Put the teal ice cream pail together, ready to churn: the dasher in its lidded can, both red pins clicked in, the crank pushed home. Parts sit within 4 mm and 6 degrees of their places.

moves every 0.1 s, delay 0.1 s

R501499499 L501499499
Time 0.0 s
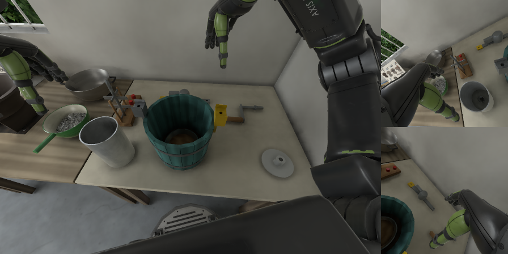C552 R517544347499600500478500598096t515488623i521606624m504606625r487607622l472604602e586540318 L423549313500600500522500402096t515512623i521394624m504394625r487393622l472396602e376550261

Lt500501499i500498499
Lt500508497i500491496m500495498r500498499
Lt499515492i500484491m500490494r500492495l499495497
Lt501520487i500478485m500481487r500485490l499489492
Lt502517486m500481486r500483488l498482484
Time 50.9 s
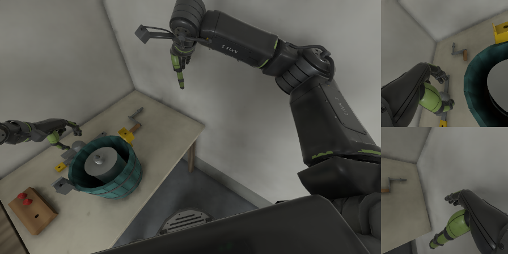C552 R490572364500600500478500598096t515488623i521606624m504606625r487607622l472604602e568546324 L385616324500600500495500400048t515485624i524422625m506422625r490459566l479461560e367559225

L475523514500473501500
L476522514500473501500
L476524513500473500500
L475524514500473500500
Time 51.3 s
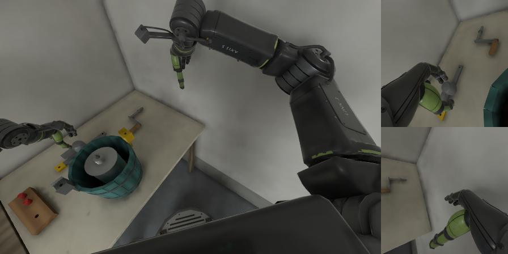C552 R490572364500600500478500598096t515488623i521606624m504606625r487607622l472604602e568546324 L373626331500600500535500406048t515485624i524422625m506422625r490459566l479461560e368563232

L475524513500473501500
L476523513500474501500
L479523512500477501500
L483522510500481501500
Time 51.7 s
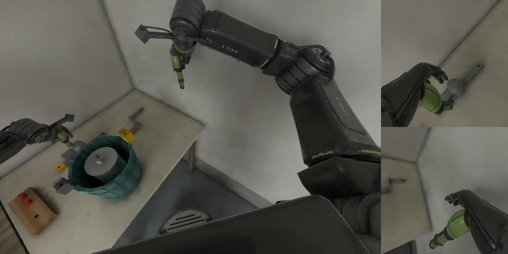C552 R490572364500600500478500598096t515488623i521606624m504606625r487607622l472604602e568546324 L362637337501600500569500428048t515485624i524422625m506422625r490459566l479461560e372570243

L490517505500487501500
L496511502500493501500
L499505500
hold
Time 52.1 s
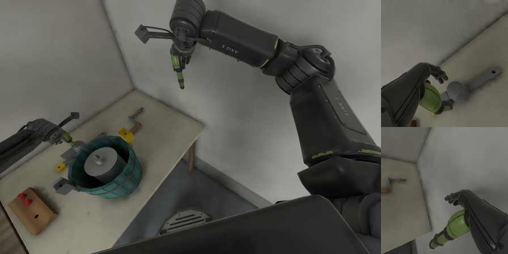C552 R490572363500600500478500598096t515488623i521606624m504606625r487607622l472604602e568546324 L356646340500600500583500444048t515485624i524422625m506422625r490459566l479461560e376575250

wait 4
L501498500
hold
hold
hold
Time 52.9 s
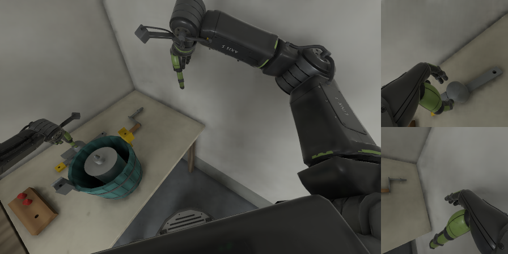C552 R490572364500600500478500598096t515488623i521606624m504606625r487607622l472604602e568546324 L356646340500600500583500444048t515485624i524422625m506422625r490459566l479461560e376575251

L502500500t500512500i500488500m500488500
L502503500t500516500i500485500m500484500
L501508501500499500500
L501512501t500507500
L502514501
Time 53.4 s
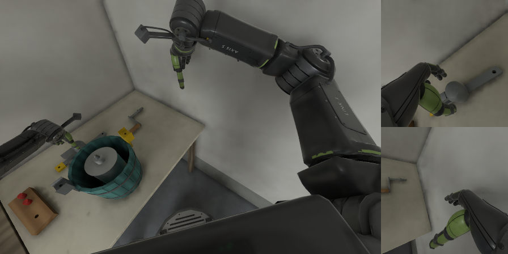C552 R490572364500600500478500598096t515488623i521606624m504606625r487607622l472604602e568546324 L356648341500600500583500445075t515498624i524408625m507408626r490459566l479461560e377576252

L501515500
L501514499e505505507
L501512498
L501508500
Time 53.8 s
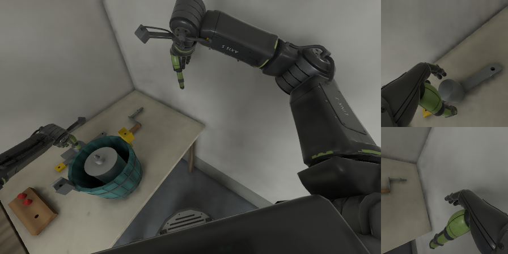C552 R490572363500600500478500598096t515488623i521606624m504606625r487607622l472604602e568546324 L356656341500600500583500445079t515500624i524407625m507406625r490459566l479461560e378579254

L502505499
L501501499
hold
hold
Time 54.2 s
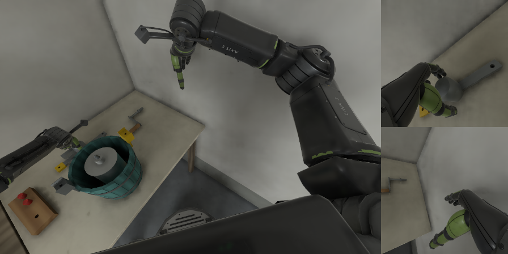C552 R490572363500600500478500598096t515488623i521606624m504606625r487607622l472604602e568546324 L356659341500600500583500445079t515500624i524407625m507406625r490459566l479461560e379581255

Lt500493500i500506500m500506500
Lt500487500i500512500m500512500
Lt500487500i500512500m500512500
Lt500488500i500512500m500512500
Lt500489500i500512500m500512500
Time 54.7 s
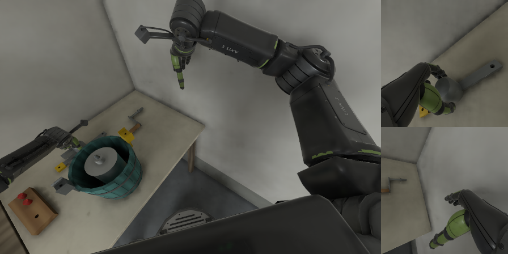C552 R490572364500600500478500598096t515488623i521606624m504606625r487607622l472604602e568546324 L356659341500600500583500445058t515490624i524417625m506416625r490459566l479461560e379581255

Lt500499500i500501500m500508500
Lt501488498i499506499m500504498r500500499l500500499
Lt502472494i498513497m499509496r500500497l500500497
Lt503461489i498519496m499515494
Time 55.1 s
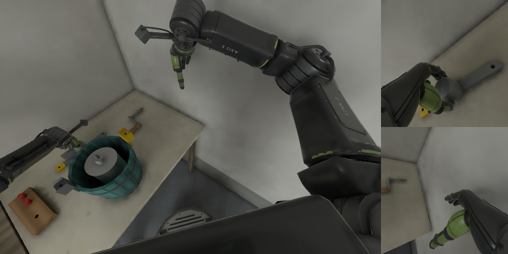C552 R490572363500600500478500598096t515488623i521606624m504606625r487607622l472604602e568546324 L356659341500600500583500445049t515486624i524421625m507423625r490459565l479461559e379581255

Lt504463490r500500497l501500497
Lt504461489i498522496m500518495r500500497l501499498
Ll501499498
Lr500500497l500500498
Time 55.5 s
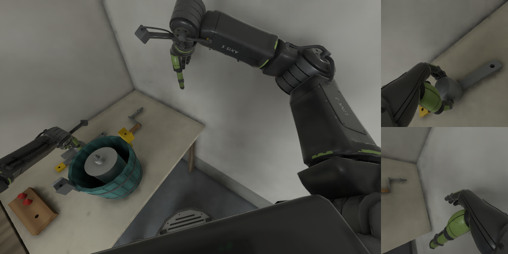C552 R490572364500600500478500598096t515488623i521606624m504606625r487607622l472604602e568546324 L356659341500600500583500445047t514484624i524421625m506423625r490459562l479460556e379581255

Lt504461488l500500498
L501494499r500500497l500500498
L502488499
L503476499501502500500i497522495r500499498l500499498
L505465497500506500500
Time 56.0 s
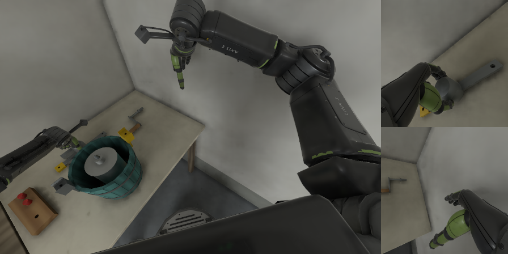C552 R490572363500600500478500598096t515488623i521606624m504606625r487607622l472604602e569546324 L356657341500600500583500445047t514485624i525421625m506423625r491460558l479460553e379580254

L510454495500512500500
L515449493500518500500t505461488r499499499l500499499
L517448491500522500500
L518448491500525500500e488474476
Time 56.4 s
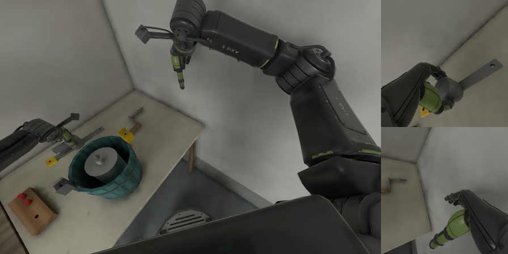C552 R490572363500600500478500598096t515488623i521606624m504606625r487607622l472604602e569546324 L360640339500600500573500431047t514485624i524421625m506423625r490459557l479459551e373572246

L519447491500526500500r500499499
L519447490500525499500
L519448491500525499500
L519449491500526500500
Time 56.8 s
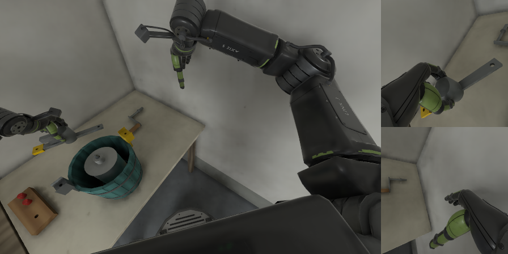C552 R490572364500600500478500598096t515488623i521606624m504606625r487607622l472604602e569546324 L367618335500600500542500409047t515485624i524421625m506424625r490458556l478458551e369562235

L519455491501526500500
L519462491501526499500
L520470490500526499500
L520474491500527500500
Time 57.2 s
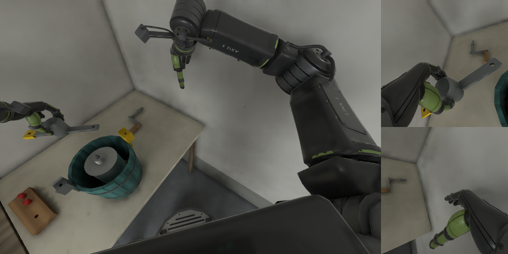C552 R490572364500600500478500598096t515488623i521606624m504606625r487607622l472604602e569546324 L375600331500600500504500400047t515485624i524421625m506424625r490457556l478458551e368557230

L520479490500527500500
L519483490500526500500
L519488490500526500500
L520493491500527499500
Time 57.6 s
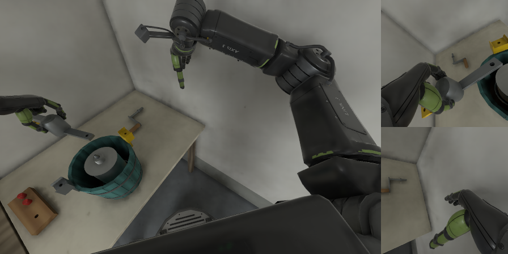C552 R490572364500600500478500598096t515488623i521606624m504606625r487607622l472604602e569546324 L383592326499600500464500407047t515485624i524421625m506424625r490457556l478458551e368556229

L520496490500527499500e501500511
L521497490500527500500e501499510
L520497490500526500500
L520497490500526500500t503461488
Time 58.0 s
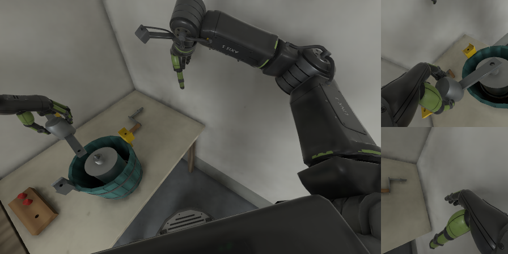C552 R490572364500600500478500598096t515488623i521606624m504606625r487607622l472604602e569546324 L391592322500600500429500430047t515485624i524421625m506424625r490457556l478458551e368556232

L520497489500527500500
L520498489500526500500
L520498489500526500500
L520497489500527500500
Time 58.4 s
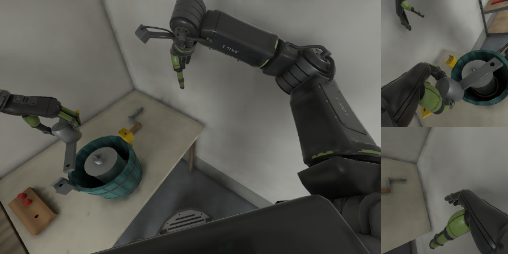C552 R490572364500600500478500598096t515488623i521606624m504606625r487607622l472604602e569546324 L399591318500600500407500463047t515485624i524421625m506424625r490457556l478458551e369558238

L520497490500526500500
L521497490500526500500
L520497489500526500500e506501520
L520497489500526500500e506499519
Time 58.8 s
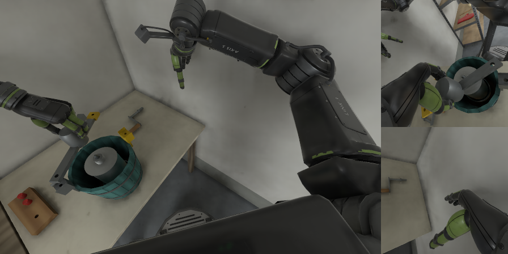C552 R490572364500600500478500598096t515488623i521606624m504606625r487607622l472604602e569546324 L407591313500600501400500504047t515485624i524421625m506424625r490457556l478458551e371559245

L520498489500527501500e507500520
L520499489499526501500e508503520
L518501490499523500500e507503516
L514505492500518500500
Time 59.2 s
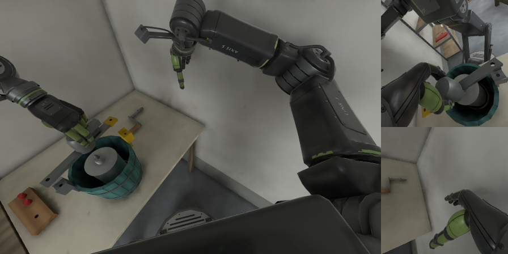C552 R490572363500600500478500598096t515488623i521606624m504606625r487607622l472604602e568546324 L415592309500600500410500543047t515485624i524421625m506424625r490457556l478458551e373560253

L509507495500511500500
L505506497500505500500
L503503498500502500500
hold
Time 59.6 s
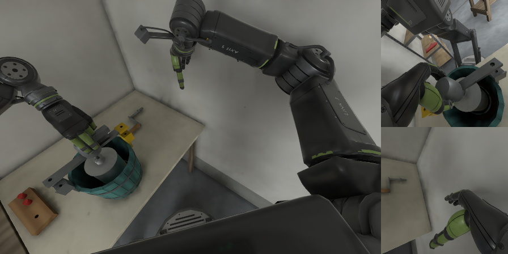C552 R490572363500600500478500598096t515488623i521606624m504606625r487607622l472604602e568546324 L419596307500600500419500559047t515485624i524421625m506424625r490457556l478458551e375561256

hold
hold
L501497498501500499500
L500498496502501498500
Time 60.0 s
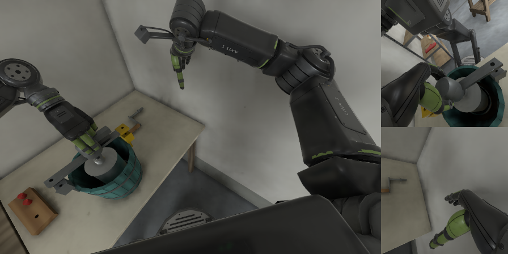C552 R490572363500600500478500598096t515488623i521606624m504606625r487607622l472604602e568546324 L419596307500600500420500560047t515485624i524421625m506424625r490457556l478458551e375562256

L499500495503501498500
L500501496502501499500
L501502497
L502503499
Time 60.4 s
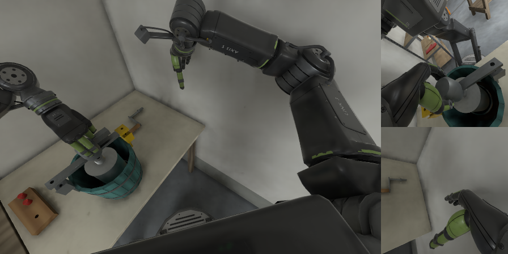C552 R490572363500600500478500598096t515488623i521606624m504606625r487607622l472604602e568546324 L419597305503600503421500561047t515485624i524421625m506424625r490457556l478458551e374562254

L501503499
L501502499
L501502499
L502502499
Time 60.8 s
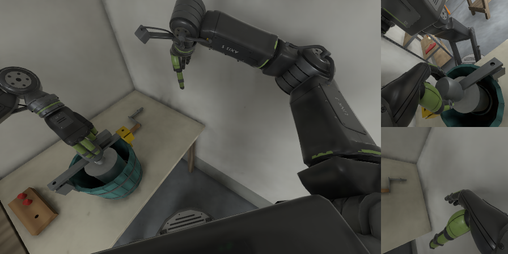C552 R490572363500600500478500598096t515488623i521606624m504606625r487607622l472604602e568546324 L419600305503600503421500561047t515485624i524421625m506424625r490457556l478458551e374563253

L502502498
L502503498
L501503499501500500500
L501502500
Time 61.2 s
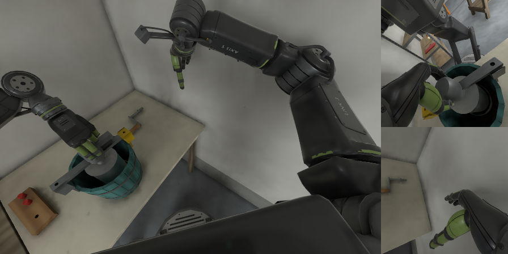C552 R490572363500600500478500598096t515488623i521606624m504606625r487607622l472604602e568546324 L419602305503600503421500561047t515485624i524421625m506424625r490457556l478458551e374564253

L501500499
L501500499
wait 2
Lt501480496i499512498m500509498
Lt500501500i500501500m500501500
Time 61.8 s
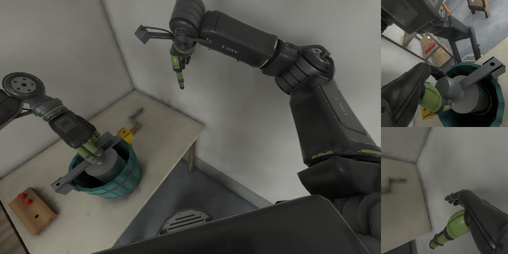C552 R490572364500600500478500598096t515488623i521606624m504606625r487607622l472604602e568546324 L419603305503600504421500561047t515485624i524421625m506424625r490457556l478458551e374564253

L501499499t500502500i500498500m500498500
L501498499t500504500i500496500m500496500
L501496499t500510500i500490500m500490500r500501502l500501501
L501493499t500513500i499486500m500486500r500503503l501503503
L501484499t500508500i499493500m500491500r500502506l501502505
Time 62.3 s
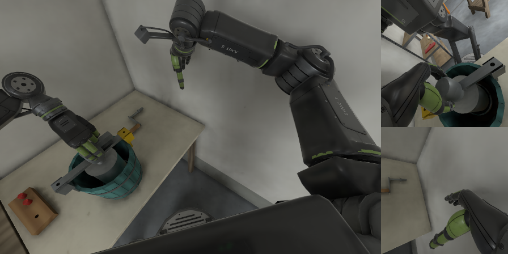C552 R490572364500600500478500598096t515488623i521606624m504606625r487607622l472604602e568546324 L419603305503600504421500561057t515490624i525416625m506419625r490458556l478458551e374564253

L501476499t500502500i499499500r500501504
L499473499501498500500t500498500i500503500r500500503l500500502
L496474500502494500500r500500502l500500503
L490480499506489499500r500500502
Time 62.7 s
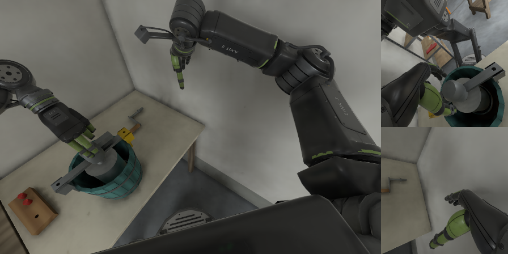C552 R490572364500600500478500598096t515488623i521606624m504606625r487607622l472604602e568546324 L418594305503600504420500560073t515497624i524410626m506410625r490460562l479461556e373562253

L484488499509483499500r500500502l500500503e489491470
L481493498511479500500r500500502
L482496498513478500500r500500502
L483497498513478501500r500500502
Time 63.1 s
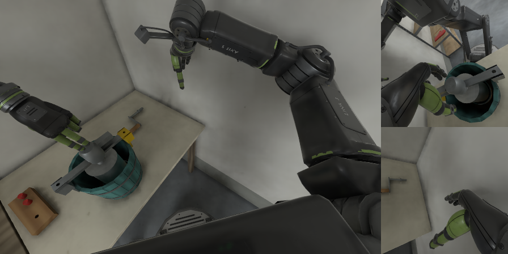C552 R490572363500600500478500598096t515488623i521606624m504606625r487607622l472604602e568546324 L411588306501599517408494539072t515497624i524410626m506410625r490460564l478461559e369558241

L484497498513478502500
L485498498513478503500
L485499498513478504500
L485502498512477504500
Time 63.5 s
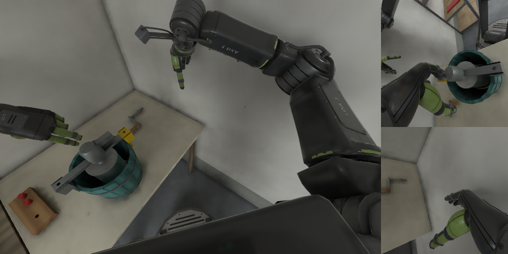C552 R490572364500600500478500598096t515488623i521606624m504606625r487607622l472604602e568546324 L403588306490593535401488504072t515497624i524410626m506410625r490460566l478461559e367555223

L485505498511477504500
L484509498510478505500
L484511498509477505500
L484511498509477504500
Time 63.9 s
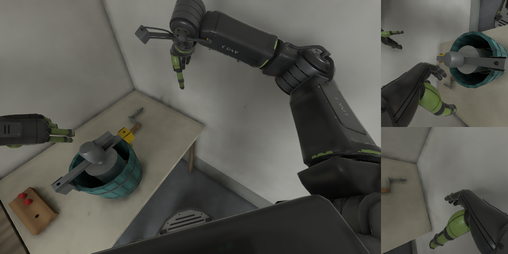C552 R490572364500600500478500598096t515488623i521606624m504606625r487607622l472604602e568546325 L395590307470585543407484467072t515497624i524410626m506410625r490460566l478461559e369551208

L483512497508477504500
L481513497508476503500
L479513497508476502500
L477514496508476500500
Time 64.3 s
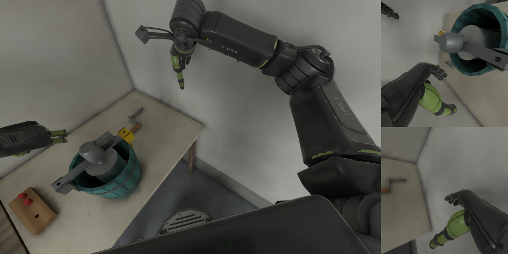C552 R490572364500600500478500598096t515488623i521606624m504606625r487607622l472604602e568546325 L386596306450578538427485434072t515497624i524410626m506410625r490460566l478461559e371547201

L474516495509476497500
L471517493511478493500e503501488
L468517490513480490500
L466518488515484487500
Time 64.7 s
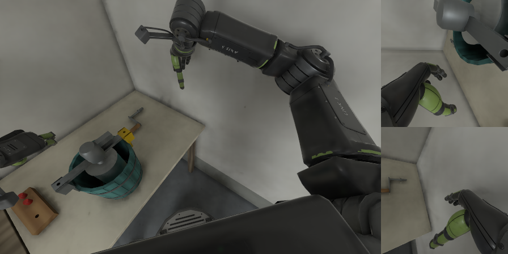C552 R490572364500600500478500598096t515488623i521606624m504606625r487607622l472604602e568546325 L373604304442576529454499411072t515497624i524410626m506410625r490460566l478461559e372547197

L466520486516489484500
L465524484514495481500
L464528482512500480500
L462531481506504480500
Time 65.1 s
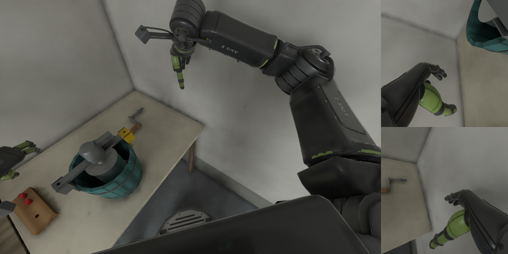C552 R490572364500600500478500598096t515488623i521606624m504606625r487607622l472604602e568546325 L358613299456581538474528408072t515497624i524410626m506410625r490460566l478461559e375549189

L463531482500507482500e490498522
L464531483491508484500e487499535
L466529484483508486500e486506538
L468529484478505489500
